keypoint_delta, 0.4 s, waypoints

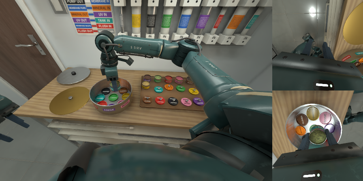R -108 310 357, 1 100 0, 20 0 -98, 50. L -393 302 119, 1 100 0, 32 0 95, 36. Base. Head -26 44. Camera 1252, 0 70 72, 100 0 0

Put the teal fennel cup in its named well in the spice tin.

R385506508511499493489499507 L500500500500500500500500500 B500500500
